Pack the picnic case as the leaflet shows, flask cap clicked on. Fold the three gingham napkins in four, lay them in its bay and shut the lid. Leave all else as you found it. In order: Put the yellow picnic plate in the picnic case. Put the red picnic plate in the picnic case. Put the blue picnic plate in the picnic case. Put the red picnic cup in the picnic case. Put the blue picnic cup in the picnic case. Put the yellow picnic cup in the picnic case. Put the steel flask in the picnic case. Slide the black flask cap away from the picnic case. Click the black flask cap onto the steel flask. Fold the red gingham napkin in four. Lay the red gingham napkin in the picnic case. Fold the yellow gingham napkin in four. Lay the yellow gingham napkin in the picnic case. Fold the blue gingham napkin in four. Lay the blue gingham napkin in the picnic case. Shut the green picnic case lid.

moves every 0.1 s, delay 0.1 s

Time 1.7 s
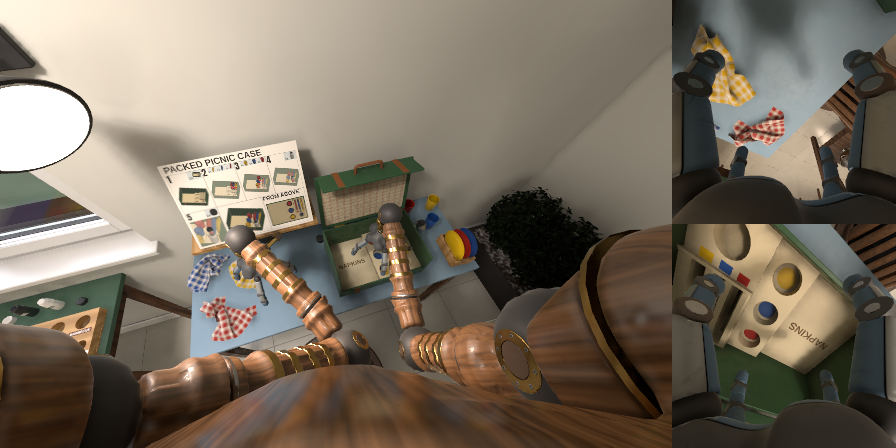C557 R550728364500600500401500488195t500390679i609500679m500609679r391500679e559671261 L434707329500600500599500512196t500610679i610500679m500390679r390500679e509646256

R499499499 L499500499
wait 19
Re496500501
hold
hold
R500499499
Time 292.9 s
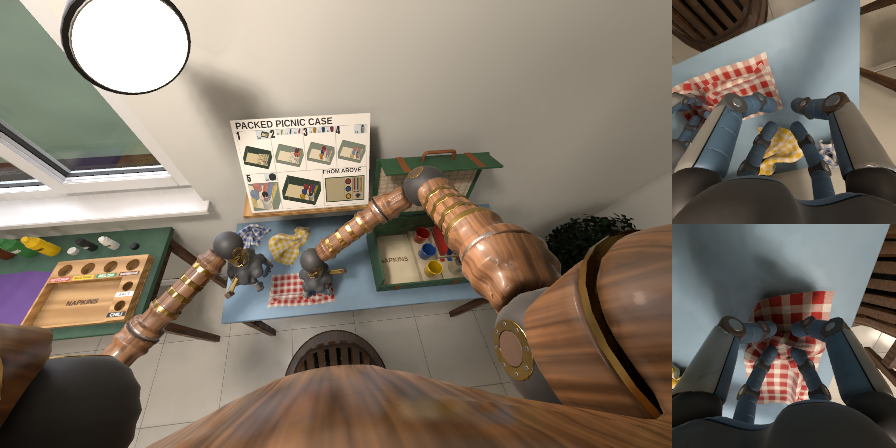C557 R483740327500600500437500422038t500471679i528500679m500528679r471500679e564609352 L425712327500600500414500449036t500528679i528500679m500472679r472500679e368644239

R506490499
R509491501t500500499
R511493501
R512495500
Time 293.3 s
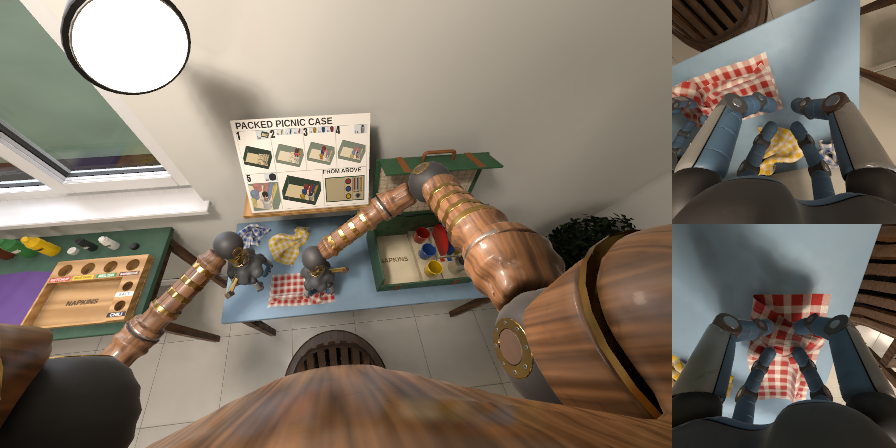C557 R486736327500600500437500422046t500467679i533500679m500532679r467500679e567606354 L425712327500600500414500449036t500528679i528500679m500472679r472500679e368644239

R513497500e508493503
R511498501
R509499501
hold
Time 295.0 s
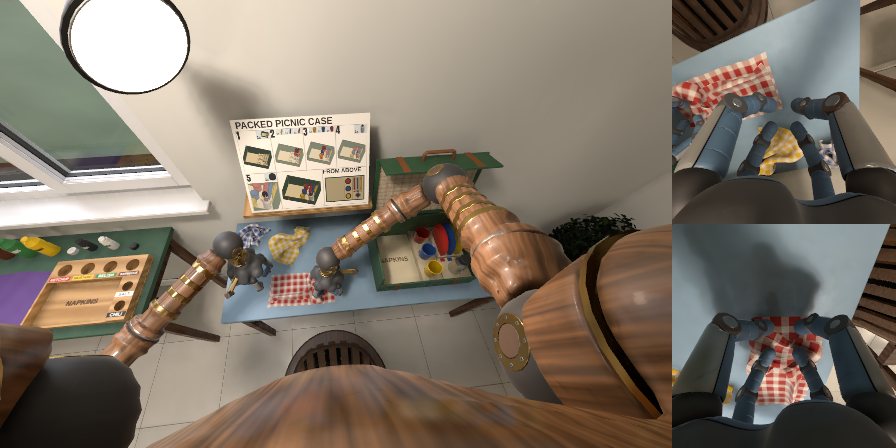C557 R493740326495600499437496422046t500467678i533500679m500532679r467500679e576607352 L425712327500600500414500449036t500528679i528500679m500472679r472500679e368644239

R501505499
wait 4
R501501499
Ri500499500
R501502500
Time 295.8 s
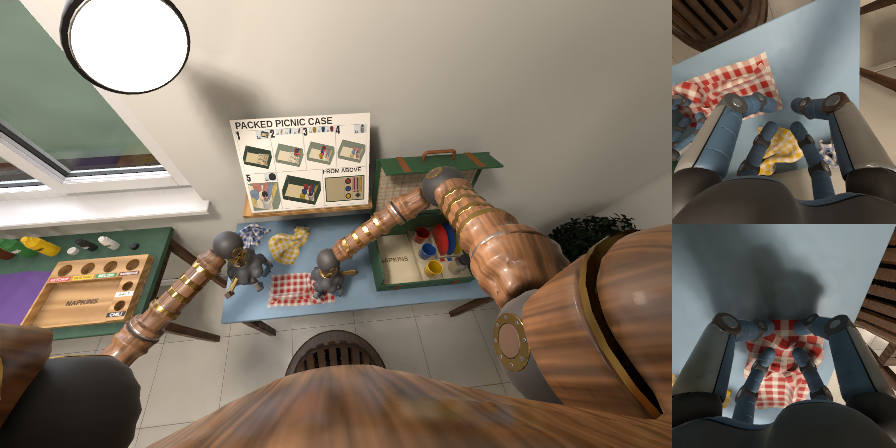C557 R493742326495600499437496422046t500467678i532500679m500532679r467500679e576609352 L425712327500600500414500449036t500528679i528500679m500472679r472500679e368644239

Rt500500501i501499500
hold
Rt500501501i499499501m500498500r502500500
R500502499499500501500t500503499i495500498m500494498r506500498
Rt500509496i485500494m500484493r516500493
R501502499t500514493i479500489m500478489r522500489
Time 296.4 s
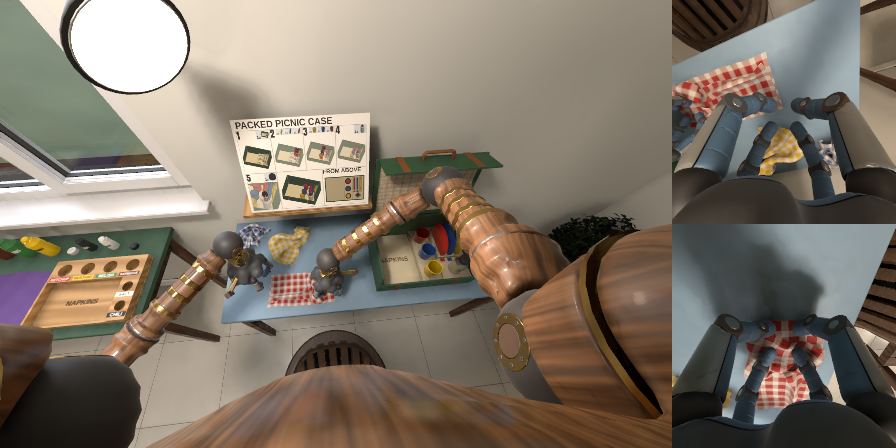C557 R493742326495600499437496422041t500470678i530500678m500531678r469500679e576609352 L424712327500600500414500449036t500528679i528500679m500472679r472500679e368644239

Rt500509496i486500493m500486493r514500493
R501500499t500502499i497500499m500497499r503500499
R501501499t500496503i506500505m500506505r494500505
R501501499t500495503i508500505m500508505r492500505
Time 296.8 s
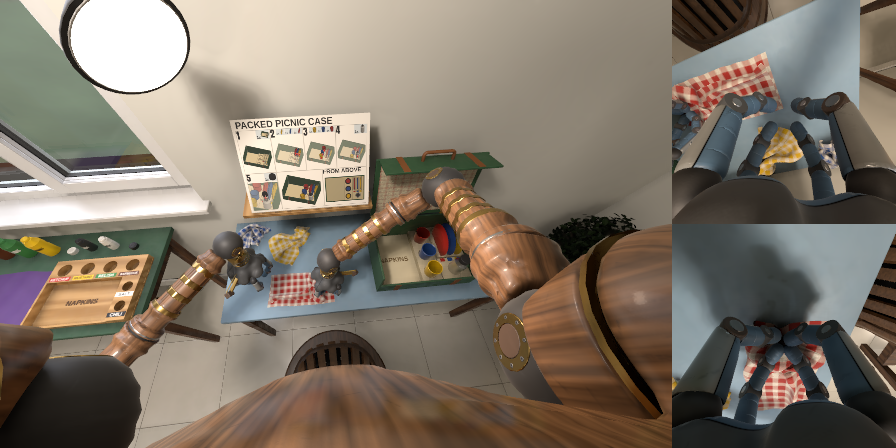C557 R493743326494600498437495422012t500481673i513500670m500513670r487500670e576609351 L425712327500600500414500449036t500528679i528500679m500472679r472500679e368644239

R500501499t500495503i507500504m500507504r493500504
R500502499t500495503i505500503m500505503r494500503
R501502499t500494504i504500503m500504503
Ri505500503m500504502r496500502
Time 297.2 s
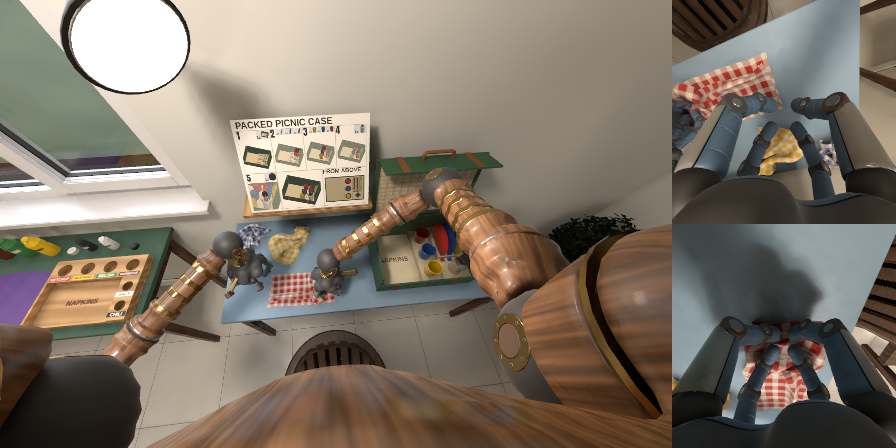C557 R493743326494600499437495422023t500479674i521500675m500521676r478500676e576609351 L424712327500600500414500449036t500528679i528500679m500472679r472500679e368644239

hold
Rt500494503i505500502m500504501
Rt500496504i505500503m500503502r498500502
Rt500498502i499500500m500497499r503500499
R501502499t500503499i491500496m500488495r511500495
Rt500507497i486500493m500483492r516499492
Rt500507496i486500493m500485492r514500492
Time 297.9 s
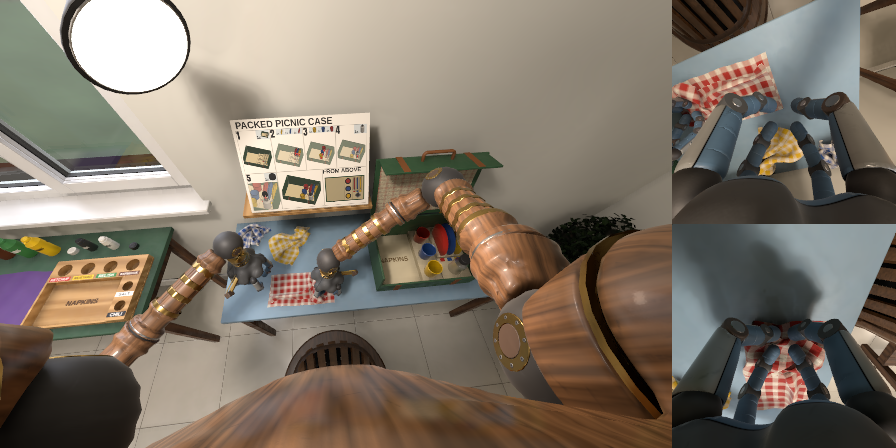C557 R493743327494600499437495422021t500480675i520500675m500521676r480500676e576609351 L424712327500600500414500449036t500528679i528500679m500472679r472500679e368644239

Rt500509495i486500492m500485491r514500492
R501501499t500506498i491501496m500490495r509501496
Rt500503499i494501498m500493497r506501498
R501501499t500502500i496501499m500495498r504501499
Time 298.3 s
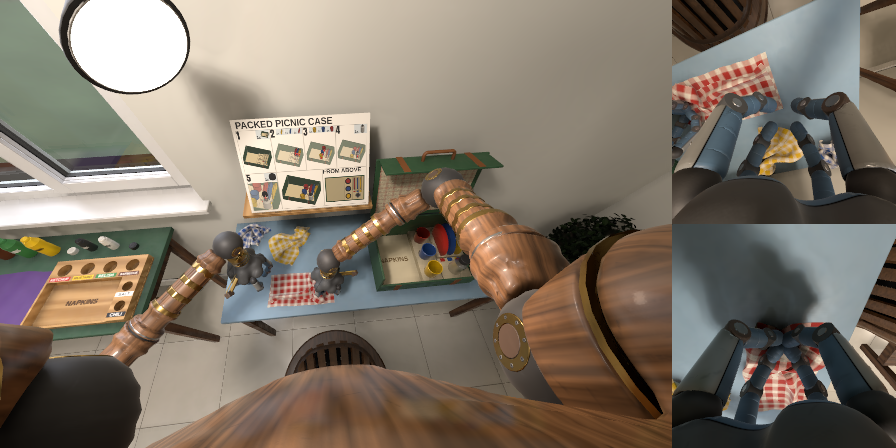C557 R493744326494600498437495422004t500486672i509499670m500510671r490499670e576610351 L425712327500600500414500449036t500528679i528500679m500472679r472500679e368644239

Rt500500501i498501500m500497499r502501500
Rt500497503i502501502m500500501r498501502
R501502499t500496503i504501503m500502502r496500503
R501503499t500497503i502500502m500500501r498500502
Rt500498502i499500500m500498499r501500500
R501503499t500500501i497500498m500494497r504500498
R501502499t500506497i488500493m500486492r512500493
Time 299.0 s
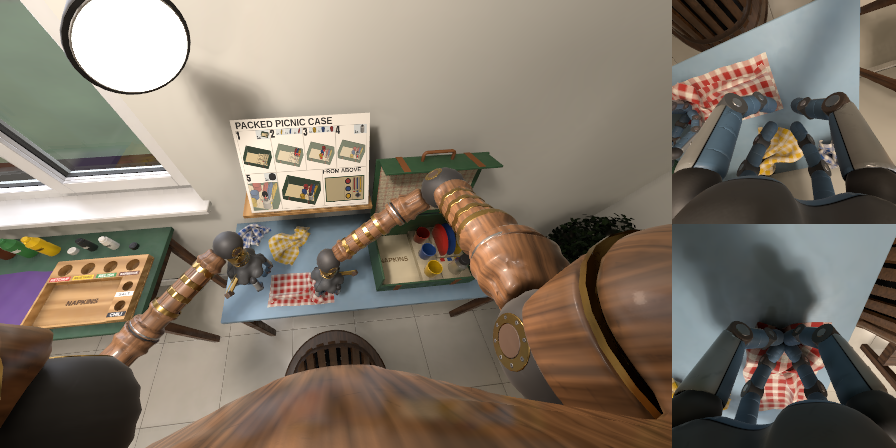C557 R493743327494600499437495422007t500487674i511500674m500513675r488500674e576610351 L424712327500600500414500449036t500528679i528500679m500472679r472500679e368644239

Rt500510494i482500488m500480487r518500488
Rt500517489i473500480m500472479r527500480
R501502498t500518488i472501478m500471477r527501478
Rt500519487i471501477m500470476r528501477
hold
Rm500469475
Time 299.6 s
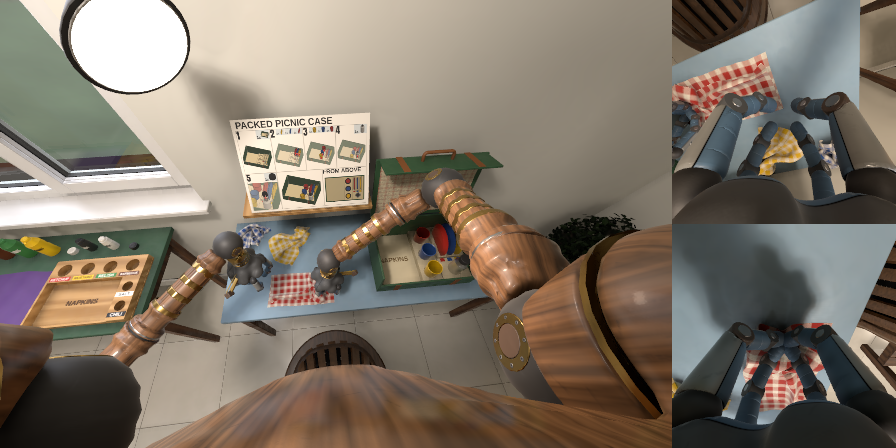C557 R493744327494600499437495422001t500490673i509500672m500510673r491500672e576610351 L424712327500600500414500449036t500528679i528500679m500472679r472500679e368644239

hold
R501503498
hold
R500502498
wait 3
R501500499
R501497499
R500493499
R500489499
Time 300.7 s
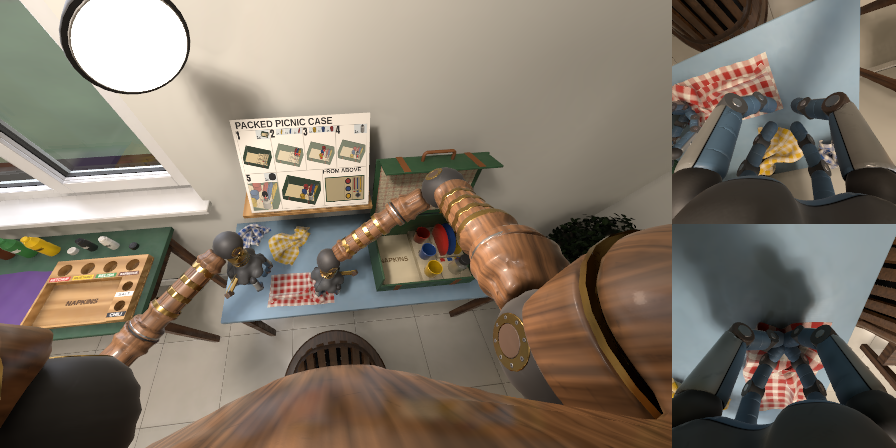C557 R493743326494600498437495422001t500489673i509500672m500510673r491500672e576610351 L425712327500600500414500449036t500528679i528500679m500472679r472500679e368644239

R500485499
R499483499
R498483499r528500477
R498484500t500491506i509500507m500508506r491500507
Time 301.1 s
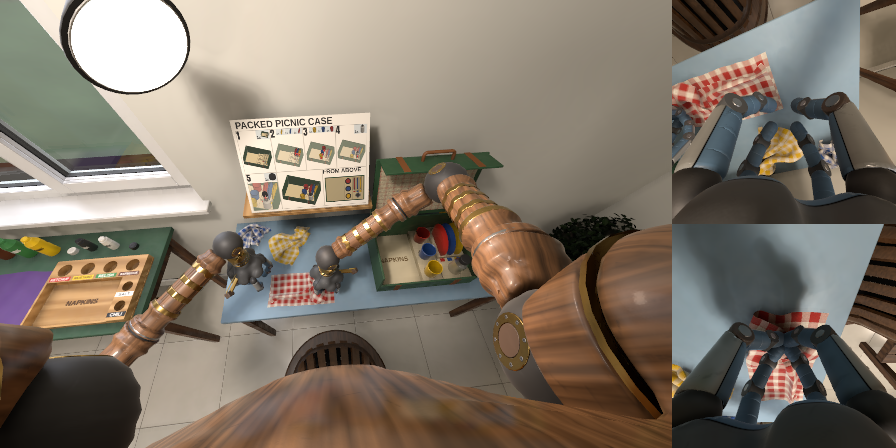C557 R492736326494600499437495422001t500489673i509500672m500510673r491500672e577606353 L424712327500600500414500449036t500528679i528500679m500472679r472500679e368644239

R500490500t500494506i506500507m500505506r494500507
Rm500503504
Rt500502502i499500502m500498502r502500502
R501499499t500505500i495500500m500495500r505500500
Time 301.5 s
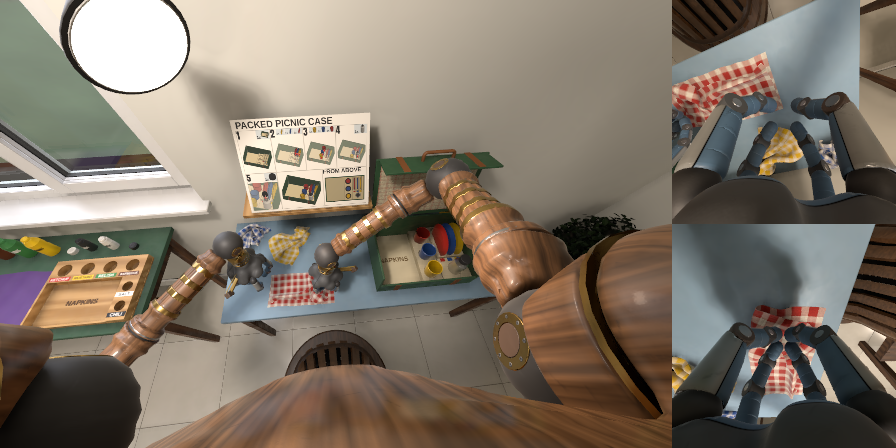C557 R491733326494600498437495422012t500483679i515500679m500515679r485500679e577604354 L425712327500600500414500449036t500528679i528500679m500472679r472500679e368644239

Rt500506500i494500500m500495500r506500500
Rt500506499i494500499m500494499r506500499
R501500500t500506499i494500499m500493499r506500499 L501499500
R501500502t500506498i493500497m500493497r507500497 L501499502 B498500500
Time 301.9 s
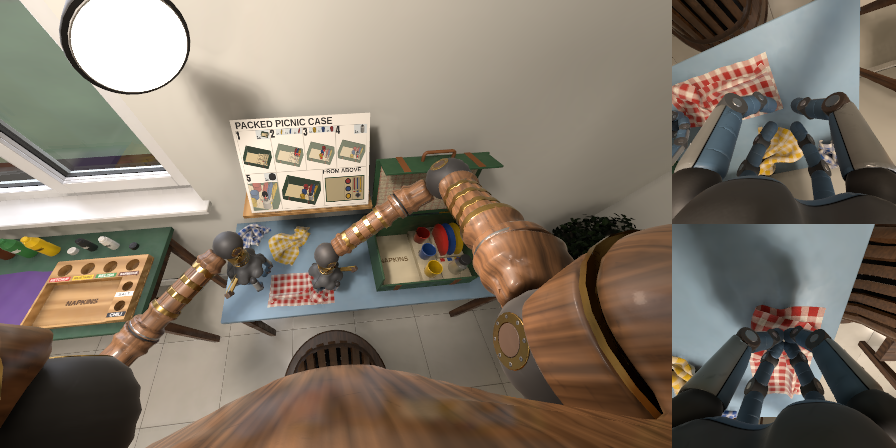C557 R491733326494600498437495422005t500488680i512500680m500512681r489500681e577604354 L425712327500600500414500449036t500528679i528500679m500472679r472500679e368644239

R500500504t500506497i491500495m500492495r509500495 L501499503 B496500500
R500499505t500507496i490500495m500491495r510500495 L500499504 B493500500
R501499506t500506497 L500499506 B492500500
R501499508t500506497 L500499508 B490500500
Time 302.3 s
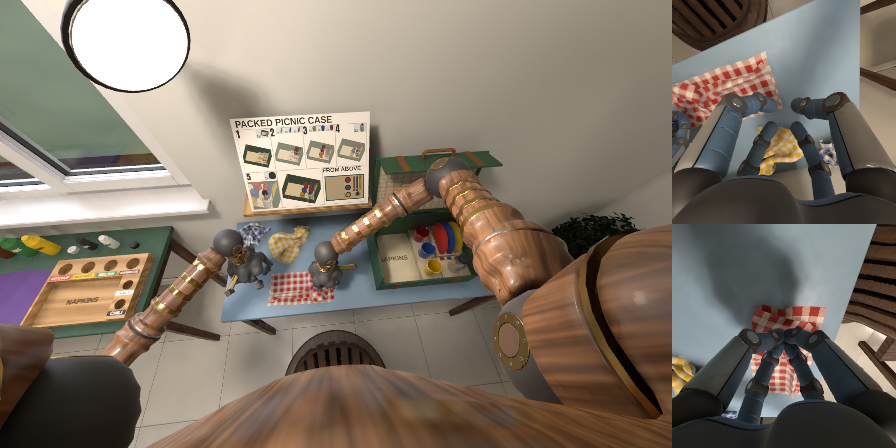C557 R491733328494600498437495422003t500489680i511500681m500511680r489500681e577603354 L424712328500600500414500449036t500528679i528500679m500472679r472500679e368644240

R500500510 L500499510 B488500500
R499500512i492501496r509500496 L500500512 B487500500
R499499512t500506497m501492496 L499500512 B487501500
R499499514r508500495 L500499513 B486501500
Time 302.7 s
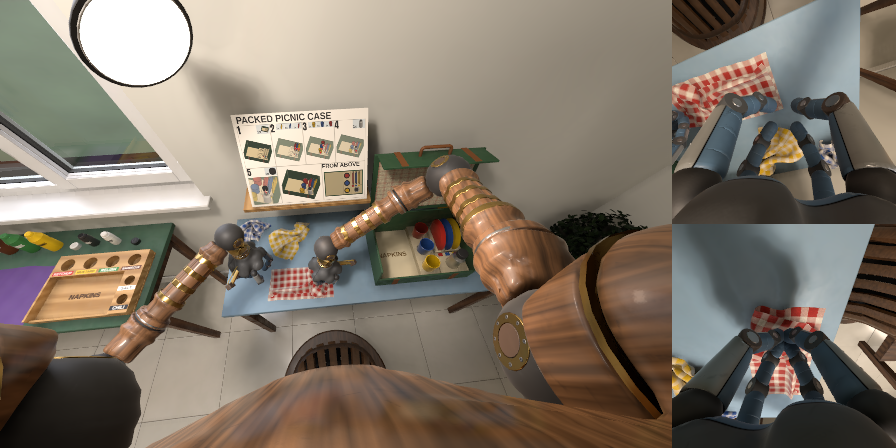C557 R491733334494600498437495422003t500488680i511500681m500511681r489500681e577602355 L424712334500600500414500449036t500528679i528500679m500472679r472500679e370645245

R499499514t500505497i492500495m500492495 L499499514 B485500500
R499499514 L499499514 B484500500
R500499514r508501496 L500499514 B484500500
R500500513t500505497 L500499513 B485500500
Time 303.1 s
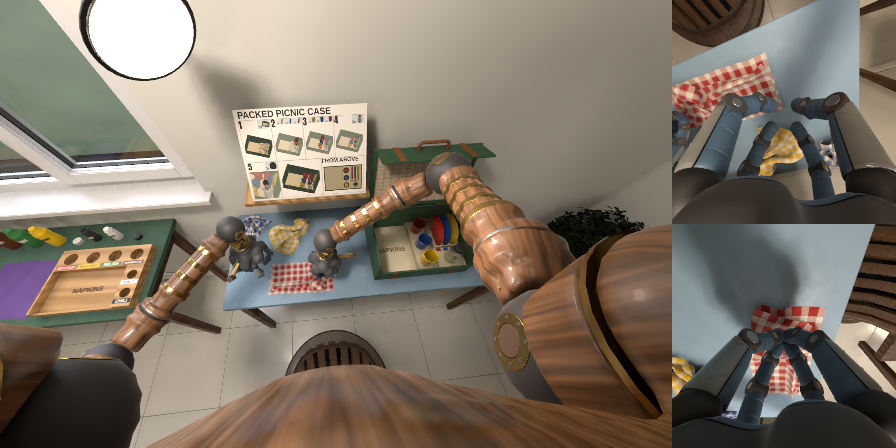C557 R490733340494600498437495422003t500489680i511500680m500511680r489500680e576600356 L423712340500600499414500449036t500528679i528500679m500472679r472500679e371646250

R499500513r508500496 L499499513 B486500500
R499499513e495494503 L499499513 B486500500
R499499512m500493496e496496502 L499499512 B487500500
R500499510i493499496r507500496e498498501 L500499510 B488500500
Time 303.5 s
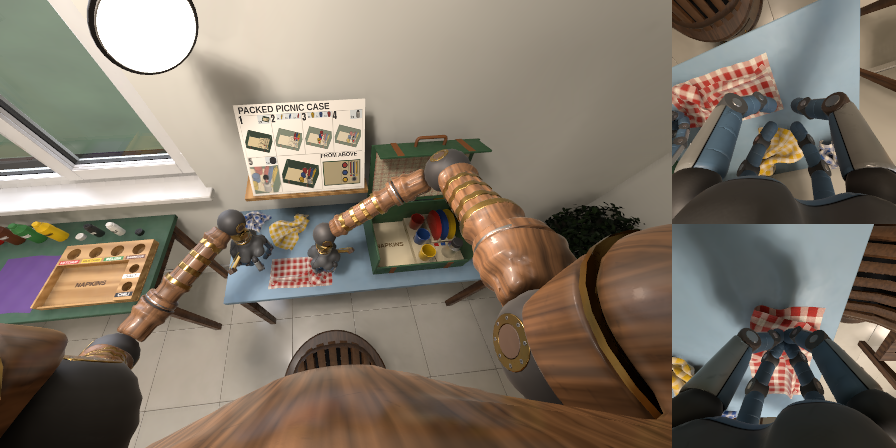C557 R489733346494600498437495422004t500488680i511500680m500512680r489500681e575599356 L422712346500600499414500449036t500528679i528500679m500472679r472500679e372646255

R500500509 L500499508 B490501500
R500499508t500504497 L500500507 B492500500
R500499505i493500496 L500499506e505503506 B493500500
R501500504 L501499504e508506502 B495500500
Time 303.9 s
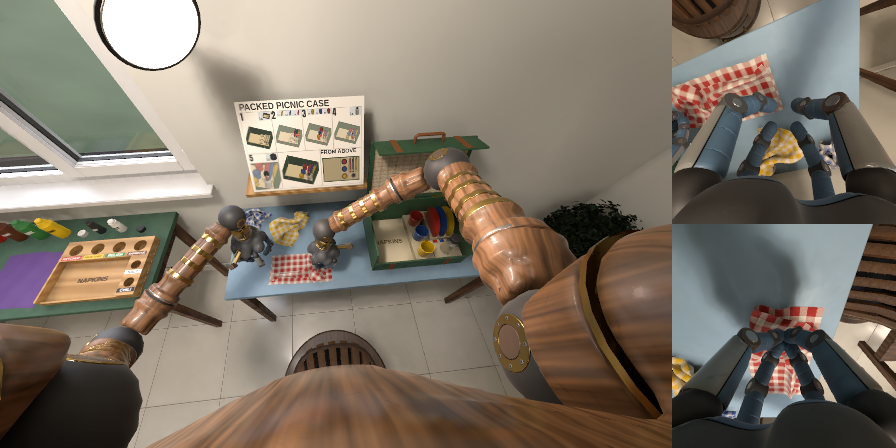C557 R489733350494600498437495422004t500488679i511500680m500512680r489500680e575598357 L422712351500600500414500449036t500528679i528500679m500472679r472500679e373646259

Le507505501
R501499500
hold
Rm500494496
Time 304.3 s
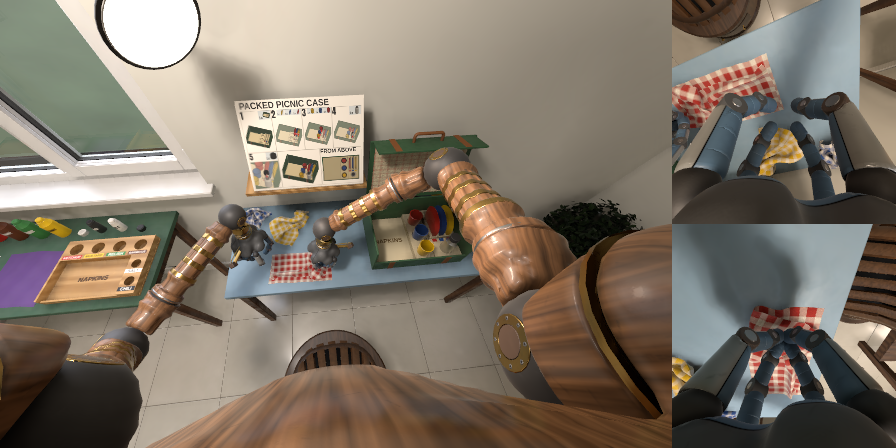C557 R489733351494600498437495422004t500488679i511500680m500511680r489500680e575598356 L422712351500600500414500449036t500528679i528500679m500472679r472500679e375647258

Ri494499496r506500496 L501499499
Rm501494496
hold
hold
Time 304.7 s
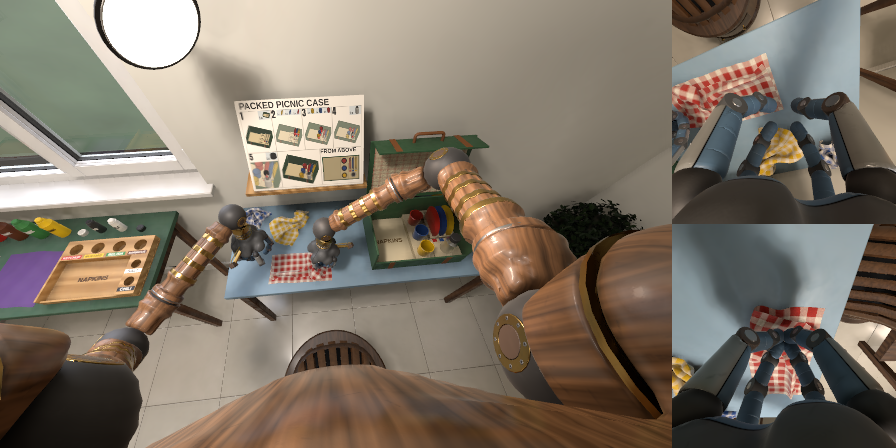C557 R489733351494600498437495422004t500488679i511500679m500512679r489500680e575598356 L422712351500600500414500449036t500528679i528500679m500472679r472500679e375647258

R500498498t500504498i494500497 L503502498500498500500
R499496497501500499500t500500498i498500498m500499498r501500498 L506506496500497500500
R499494495501500498500t500490500i509500500m500509500r490500500 L509509494500495500500
R498493493501500497500t500482500i518500500m500517500r482500500 L511512492500493500500
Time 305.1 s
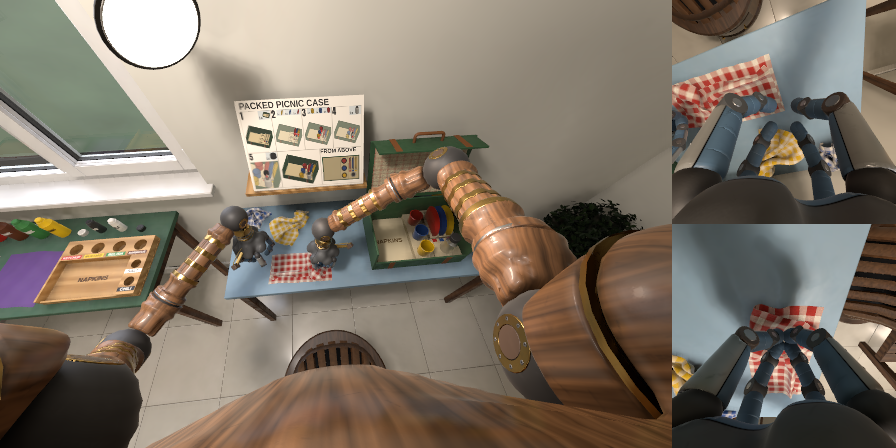C557 R488732351495600499437496422005t500488679i511500679m500512679r489500679e574597356 L423714351500600500415500447036t500528679i528500679m500472679r472500679e376648257

R496493490501500497500i518500500m500517500r482500500 L514516491500491500500
R494493489500500497500t500492500r488500500 L517519490500489500500
R494495489500500498500i505500500m500505500r495500500 L518520489500489501500
R494497488r499500500 L516519489500489501500e525517488
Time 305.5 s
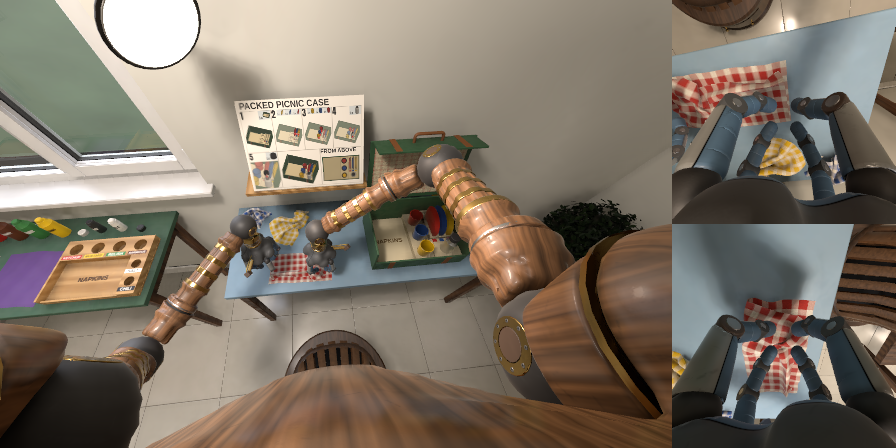C557 R486729347499600500437499422039t500471679i529500679m500529678r471500679e570596357 L430722347500600500425500434036t500528679i528500679m500472679r472500679e383653254

R494499488i499500500 L515517490501491500500e533520485
R495500490t500501500m500499500r501500500 L513514492500492500500e533518486
R496500493 L509510494500494501500e527513491
R497500495 L507507495500496501500e519508494
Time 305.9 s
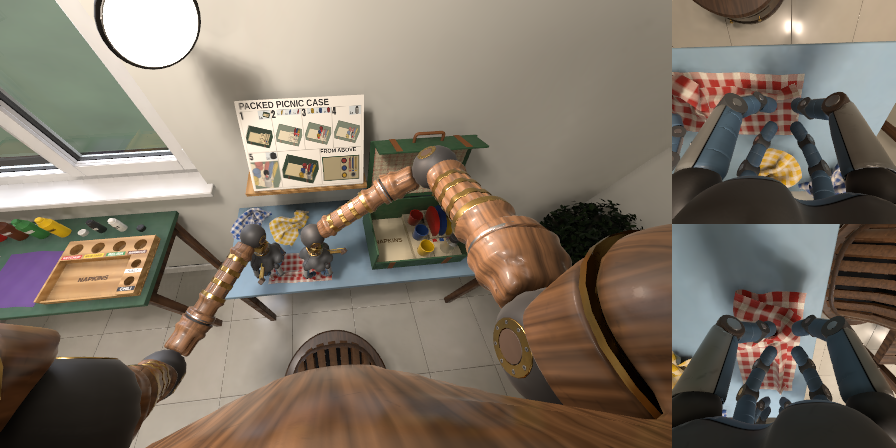C557 R483729343500600500437500422039t500471679i529500679m500529678r471500679e567597357 L435729343500600500435500424036t500528679i528500679m500472679r472500679e395661247

Le511504498
Rt500501500i499500500m500499500r501500500 L502500499
hold
R501499499
hold
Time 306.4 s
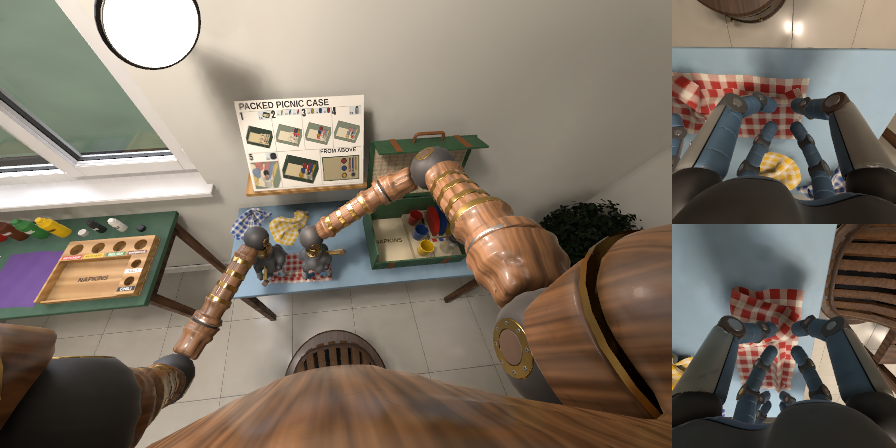C557 R483729342500600500437500422036t500472679i528500679m500528678r472500679e566598357 L436731342500600500437500423036t500528679i528500679m500472679r472500679e400663245

hold
R501502499 L500502499
R501506499 L500505499
R502510499 L501507499
R502512499 L501509499
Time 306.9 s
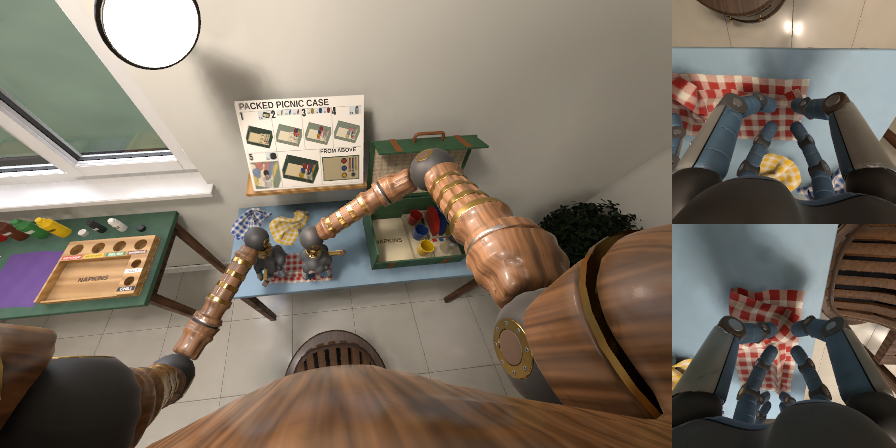C557 R483731342500600500437500422036t500473679i528500679m500528678r472500679e566599357 L436733342500600500437500423036t500528679i528500679m500472679r472500679e400663245

R502513498 L501511499
R502513498 L501511499e510504498
R502513499 L500511498e514506497
R502513500 L501510499e513505498
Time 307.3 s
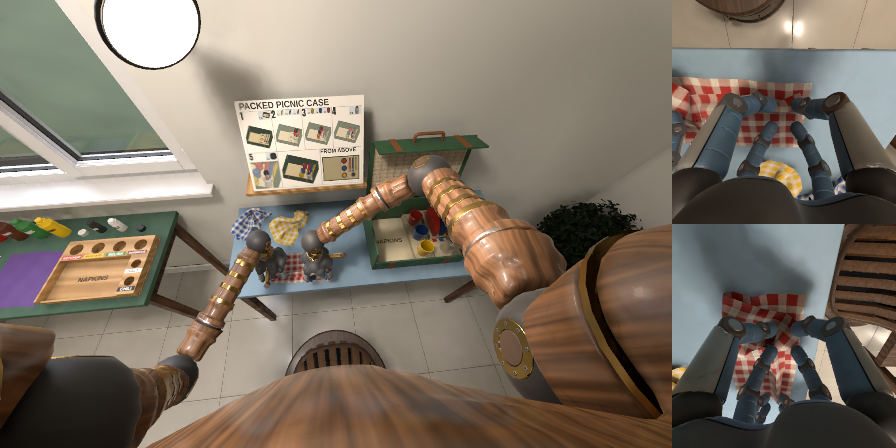C557 R483737342500600500437500422036t500473679i528500679m500528678r472500679e565603355 L436738342500600500437500423036t500528679i528500679m500472679r472500679e402664244

R502510499 L501508499e509503500
R501506499 L501505499
R501503499 L501502499
hold
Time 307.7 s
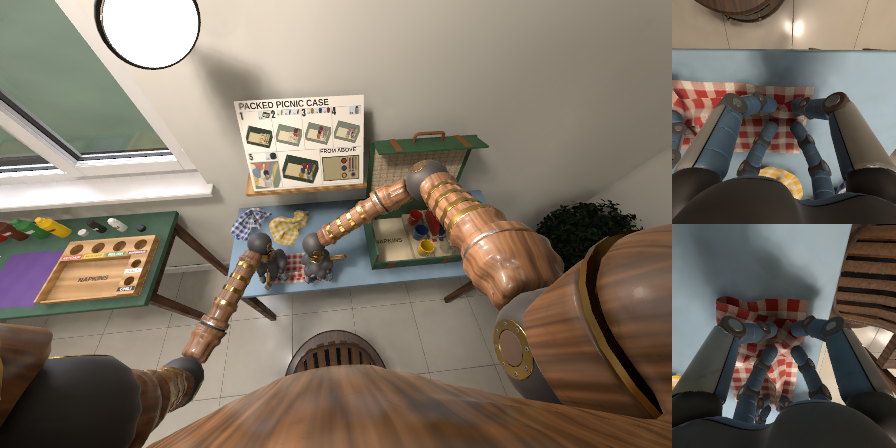C557 R484741342500600500437500422036t500473679i528500679m500528678r472500679e564606354 L436741342500600500437500423036t500528679i528500679m500472679r472500679e405665243

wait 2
R500500499 L500500499
R500501499
R501502499 L501500499
R501502499 L501501499
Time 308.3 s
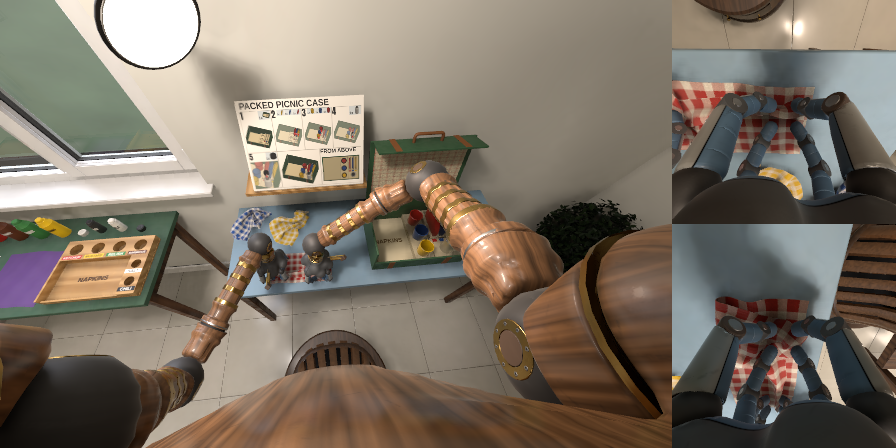C557 R483742342500600500437500422036t500473679i528500679m500528678r472500679e564606354 L436742342500600500437500423036t500528679i528500679m500472679r472500679e405665243

L501501499
R501501499 L501501499
R501502499t500501500i499500500r501500500 L501502499t500498499i497500499m500504499r503500499
Rt500506497i491500496m500492496r508500496 L500502499t500494497i491500496m500509496r509500496
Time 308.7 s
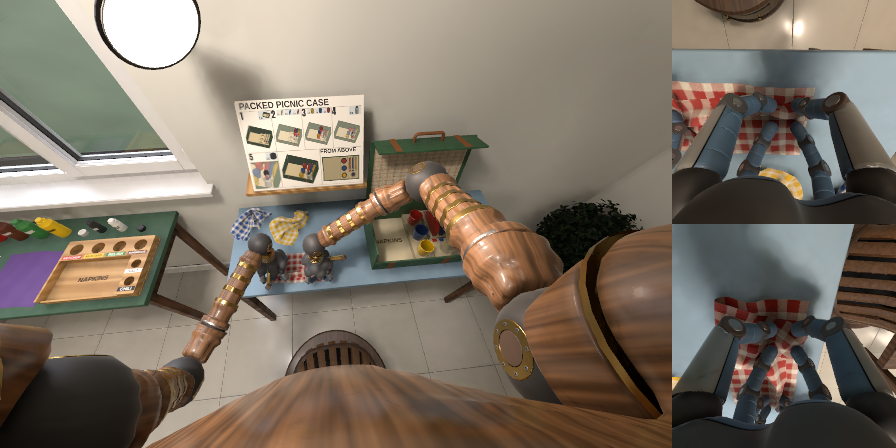C557 R483742342500600500437500422036t500473679i528500679m500528678r473500678e564606354 L436742342500600500437500423036t500528679i528500679m500472679r472500679e405665243

Rt500511494i484500492m500484492r516500492 L500502499t500490495i485500493m500515493r514500493
Rt500513493i481500490m500481490r519500490 Lt500490496i486500493m500514493r514500494
Rt500508496i488500494m500487494r513500494 L501500499t500494498m500508496r508500497
R501500499i494501497m500494498r505500498 L501500499i498500499m500502499r502500499
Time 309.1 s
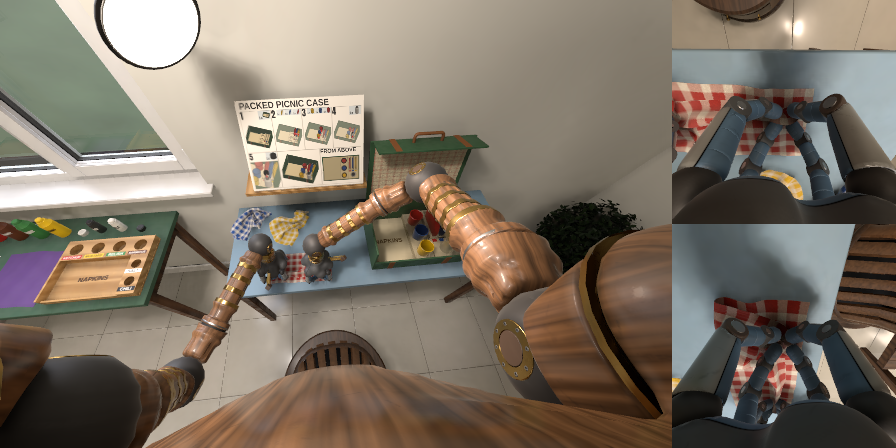C557 R484743342500600500437500422017t500481674i517500674m500517673r483500673e564607353 L436743342500600500437500423017t500520675i517500674m500483674r483500674e406665243

Rt500502500i496502499m500497500r502501500 L501501499t500501501i502500502m501498502r498500502
R501501499t500501501i498502500m500499501r500501501 L501502499t500502502i504500503m501496503r496500503
Rt500499502i500502501m500501502r498501502 Lt500504502i505500503m500495503r494500503
Rt500498502i502501501m501503502r496500503 Lt500504503i504499503m500495503r495500503
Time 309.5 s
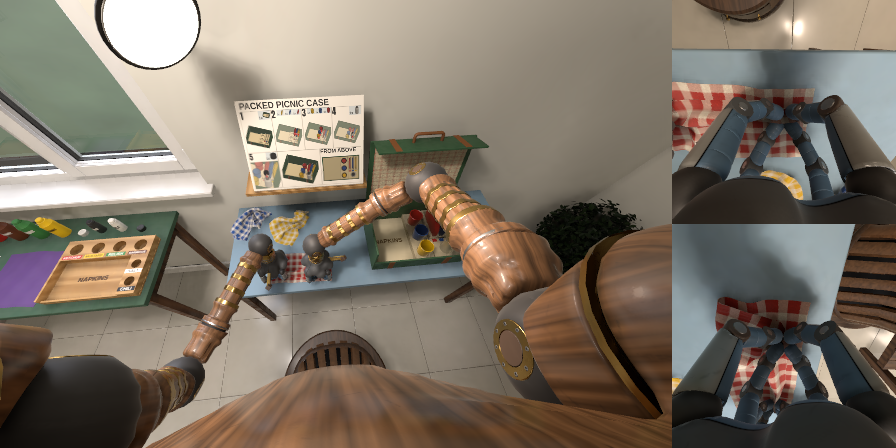C557 R484743342500600500437500422011t500484674i515499674m499514673r487500672e564607353 L436743343500600500437500423012t500517675i516501674m500486674r485500674e406665243

R501502500t500497502i503501502m501504503r495500504 L501502499t500505503i504500502m500495503r495500502
Ri504500502m501504502r495500503 Li503500502m500495503r496500502
R500501499t500496503i504500503m500504503r495500503 Li504500502r496500502
Ri504500502m500504502 Lt500505503
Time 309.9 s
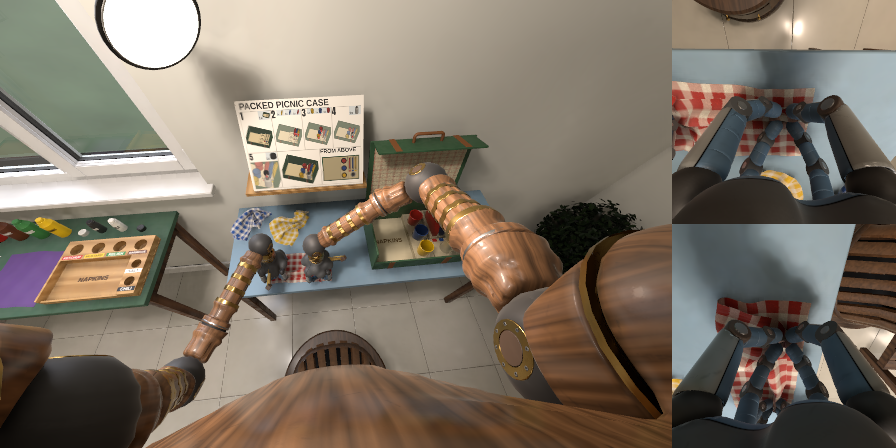C557 R483743342500600500437500422014t500483675i517500675m500517675r484500675e564607354 L436743343500600500437500423015t500517675i518500676m499483675r481500676e406665243

Rt500496502m500504502r496500502 L500501499m501495502r496500502
R501502500t500495502i504500502m500504502r495500502 Lt500506503i504500502m501494503r496500503
Rt500496502i503500502m500503502r497500502 Lt500505503m501496502r496500502
Rt500501500i498500499m500498499r502500499 Lt500499500i496500498m501504498r504501498
R501501499t500505498i492500496m500492496r508500496 Lt500493497i487500494m501512494r511501494
Rt500508496i488500494m500489494r511500494 Lt500491495i483500491m501516491r516500491
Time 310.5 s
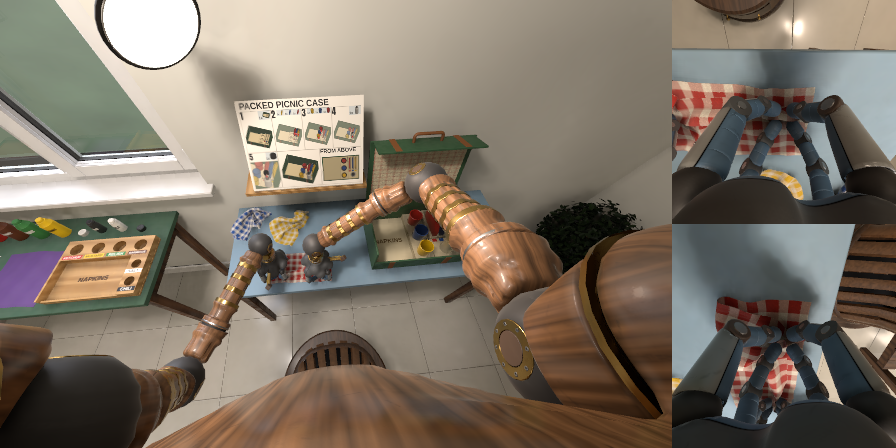C557 R483743342500600500437500422017t500482676i518500676m500518676r483500676e564607354 L436743343500600500437500423017t500518676i520500677m499481676r481500676e406665243

Rt500512494i482500490m500483490r517500490 L501501499t500486492i478500486m500521487r521500487
R501501500t500513492i481501488m500481488r519500488 Lt500486492i480499487m501520487r519501488
Rt500512493 Lt500487492r517501489
R501501499i484501490m501483490r517500490 Lt500488493i482498489m501518489r516501490
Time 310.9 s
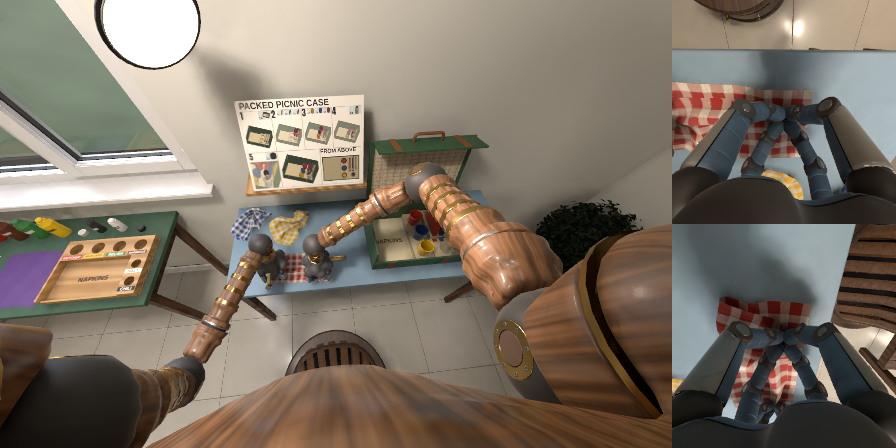C557 R483743342500600500437500422009t500486675i513499674m499514674r487500674e564607353 L436743343500600500437500423006t500514674i511502673m499488673r490499672e406665243

Rt500518489i475501482m501474482r526500482 Lt500482488i475498481m501526481r524501482
Rt500519487i473501480m501472480r528500480 L501501499t500481487i473498479m501528480r525501481
Rt500522485i470501477m501469477r531500476 Lt500479486i471498477m501530478r527501479
Rt500522484i470501476m501468475r532500475 Lt500479485m501530477r528501478
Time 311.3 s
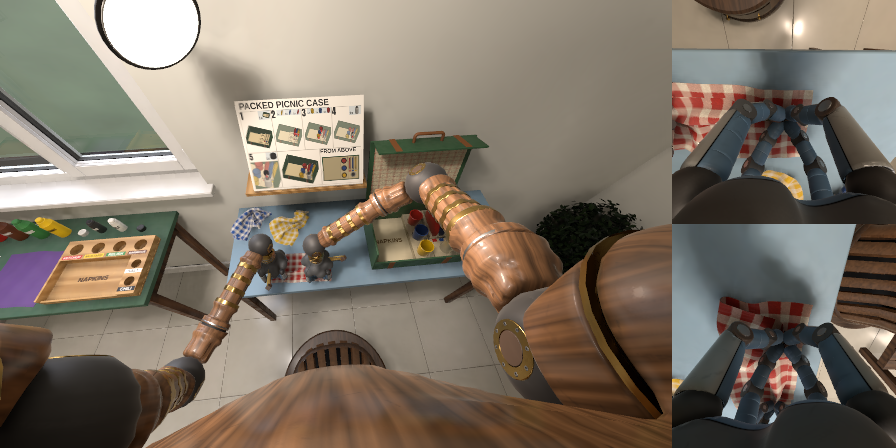C557 R483743342500600500437500422007t500486675i512499673m499513674r487500674e564607353 L436743343500600500437500423005t500513674i511502673m499489673r490499672e406665243

Ri470501476
Lt500479485
R501502499 Li471498476
L500502499
hold
hold
R500501499 L500501499
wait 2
R501499499 L501499498
R501496499 L501496498
R501493499 L500492499
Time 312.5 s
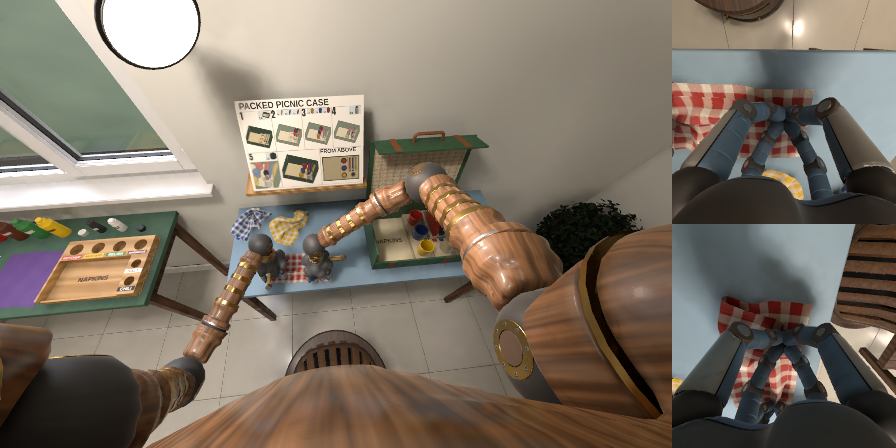C557 R484743342500600500437500422007t500486675i511498673m499513674r488500674e564607353 L436743342500600500437500423005t500513674i511502673m499489673r490499672e406665243

R501489499 L500488499
R500485499 L501485499
R500483500 L501484499
R501483500 L500483499
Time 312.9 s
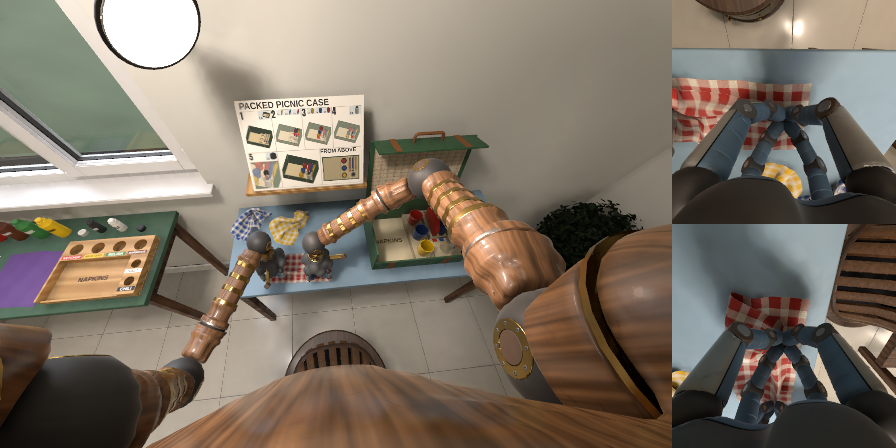C557 R483737342500600500437500422007t500487675i511498673m499513674r488500674e565605354 L436738342500600500437500423005t500513674i511502673m499489673r490499672e405665243

R501484499 L500483499
R501485499 L501485499
R501488499 L501488499
R501491499e498493503 L501491499
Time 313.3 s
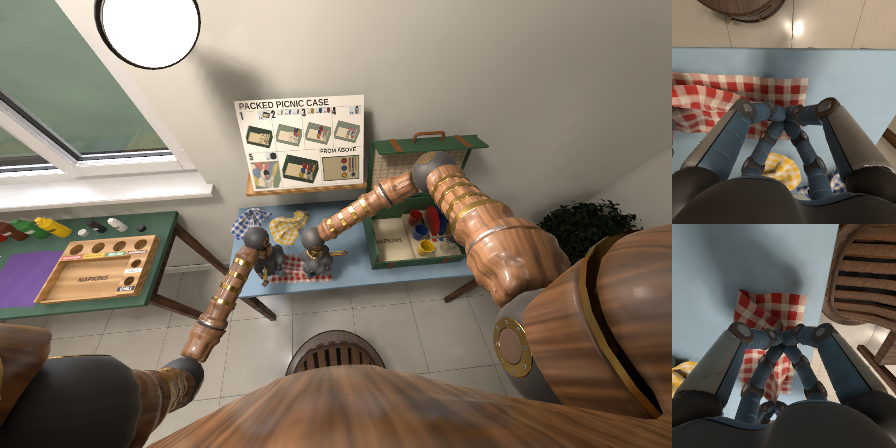C557 R484731342500600500437500422007t500487675i511498673m499513674r488500674e567600356 L436731342500600500437500423005t500513674i511502673m499489673r490499672e405665243

R500493499 L501493499e499500503
hold
hold
hold
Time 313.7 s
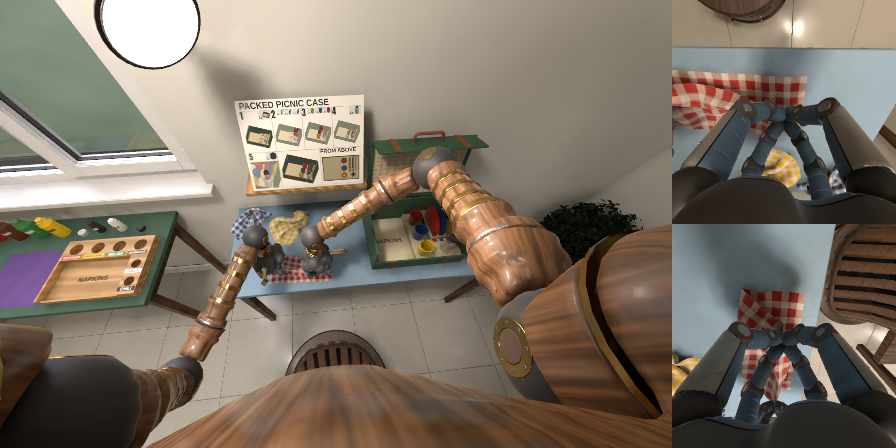C557 R484728342500600500437500422007t500487675i511498673m499513674r488500674e567598357 L436729342500600500437500423005t500513674i511502673m499489673r490499672e405665243

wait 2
Le507502500
Le516505498
Le522507497
Le524507497
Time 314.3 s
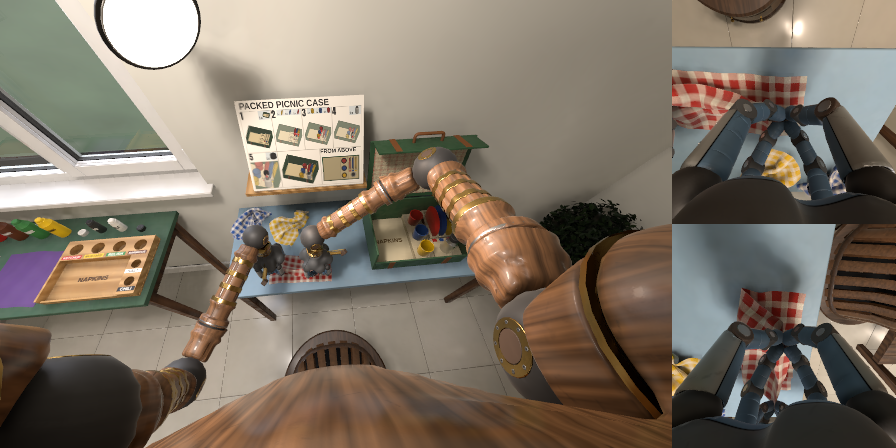C557 R484729342500600500437500422007t500487675i511498673m499513674r488500674e567598357 L436729342500600500436500423005t500513674i511502673m499489673r490499672e408666242

Le524506497
Le523505498
Le522505499
Le521505500
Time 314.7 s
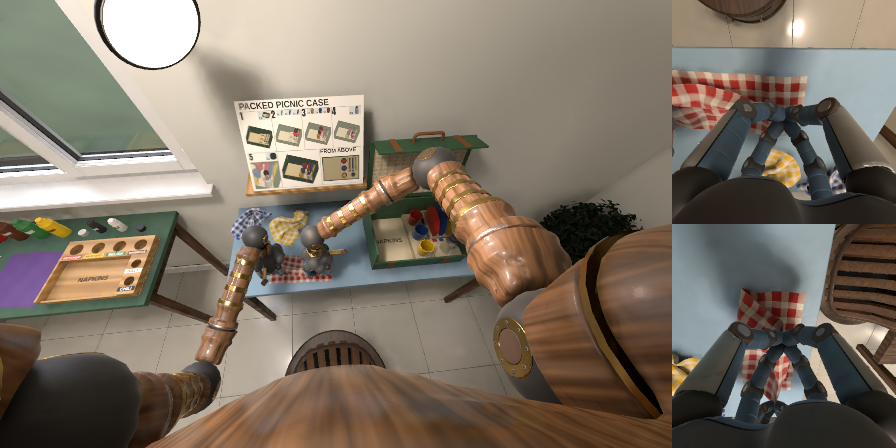C557 R483729342500600500437500422007t500487675i511498673m499513674r488500674e567598357 L436729342500600500437500423005t500513674i511502673m499489673r490499672e416668240

Le519504500
Le518503500
Le517502501
Le516502501
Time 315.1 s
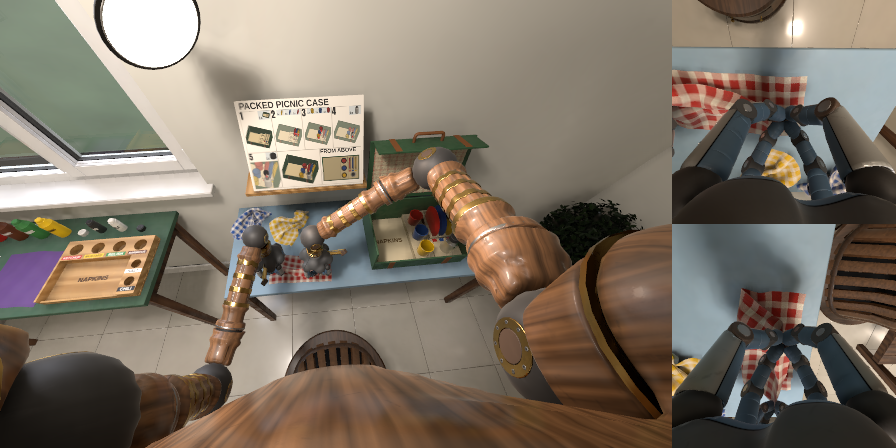C557 R483729342500600500437500422007t500487675i511498673m499513674r488500674e567598357 L436729342500600500437500423005t500513674i511502673m499489673r490499672e423670239

hold
Le513502502
hold
Le512501502
